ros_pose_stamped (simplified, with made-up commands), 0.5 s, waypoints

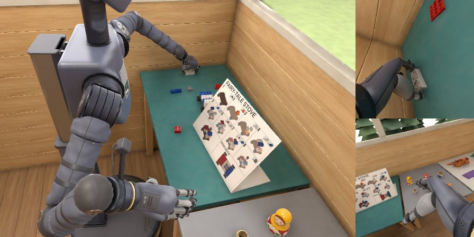R 259 -441 1143, 30 64 -71, 90 -43 0, 96, tips 15 -12 123, 21 106 124, 4 106 125, -13 107 122, -28 104 102. L 467 656 800, -7 38 -92, -98 -19 0, 69, tips 15 -6 125, 23 -89 126, 6 -89 126, -10 -40 66, -21 -39 59. Base. Camera 213 -822 1723, 10 74 -67, 99 -9 5
right_pose: {position: {x: 0.2586, y: -0.4407, z: 1.1426}, orientation: {x: -0.781, y: -0.494, z: -0.321, w: 0.206}}
right_gripper: {position: 0.0960}
right_thumb: {thumb_x: 0.0149, thumb_y: -0.0121, thumb_z: 0.1231}
right_index: {index_x: 0.0211, index_y: 0.1057, index_z: 0.1242}
right_middle: {middle_x: 0.0039, middle_y: 0.1063, middle_z: 0.1253}
right_ring: {ring_x: -0.0125, ring_y: 0.1067, ring_z: 0.1216}
right_little: {little_x: -0.0281, little_y: 0.1044, little_z: 0.1022}
left_pose: {position: {x: 0.4666, y: 0.6561, z: 0.7997}, orientation: {x: -0.756, y: 0.625, z: 0.150, w: 0.125}}
left_gripper: {position: 0.0686}
left_thumb: {thumb_x: 0.0152, thumb_y: -0.0056, thumb_z: 0.1245}
left_index: {index_x: 0.0233, index_y: -0.0892, index_z: 0.1257}
left_middle: {middle_x: 0.0063, middle_y: -0.0892, middle_z: 0.1255}
left_ring: {ring_x: -0.0099, ring_y: -0.0402, ring_z: 0.0660}
left_little: {little_x: -0.0209, little_y: -0.0390, little_z: 0.0594}
base: {forward: 0.0000, left: 0.0000, turn_left: 0.000}

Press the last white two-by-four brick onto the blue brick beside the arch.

right_pose: {position: {x: 0.2587, y: -0.4407, z: 1.1426}, orientation: {x: -0.781, y: -0.494, z: -0.321, w: 0.206}}
right_thumb: {thumb_x: 0.0149, thumb_y: -0.0120, thumb_z: 0.1231}
left_pose: {position: {x: 0.4666, y: 0.6562, z: 0.7997}, orientation: {x: -0.756, y: 0.625, z: 0.150, w: 0.125}}
left_gripper: {position: 0.0609}
left_thumb: {thumb_x: 0.0149, thumb_y: -0.0080, thumb_z: 0.1245}
left_index: {index_x: 0.0233, index_y: -0.0844, index_z: 0.1257}
left_middle: {middle_x: 0.0063, middle_y: -0.0852, middle_z: 0.1244}
left_ring: {ring_x: -0.0100, ring_y: -0.0410, ring_z: 0.0657}
left_little: {little_x: -0.0206, little_y: -0.0390, little_z: 0.0595}
base: {forward: -0.0001, left: 0.0000, turn_left: 0.000}
